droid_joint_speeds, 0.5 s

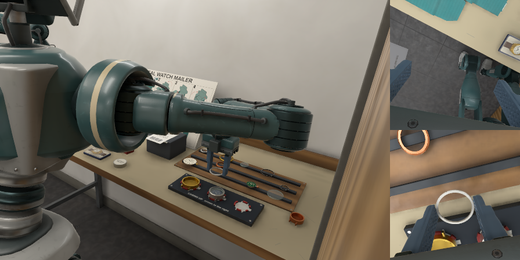R joints 82 78 -94 117 83 -80 55, 373 -354 50, 0 0 -100, -26 -97 0, 48. L joints -19 120 30 125 -62 80 -135, 342 293 225, 0 0 -100, 0 -100 0, 110. Torso joints 370. Base. Camera -388 -502 486, 89 27 -37, 32 -95 7

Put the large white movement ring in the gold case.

[-0.08, 0.01, 0.00, 0.57, -0.16, -0.03, 0.57, 0.61, 0.00, 0.00, 0.00, 0.00, 0.00, 0.00, 0.00, 0.00, 0.000, 0.000, 0.000, 0.000]
